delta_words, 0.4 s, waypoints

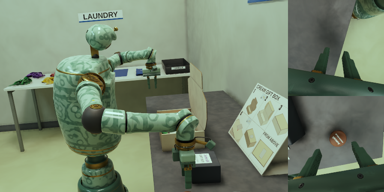R 104 556 863, -1 100 0, 1 0 -100, 68. L 19 440 1751, 0 100 -1, -100 0 -1, 30. Base. Camera 638, -2 27 96, 100 8 0

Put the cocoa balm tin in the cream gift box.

R right 1 down 5 near 5 tipaway 0 L right 0 B500500500
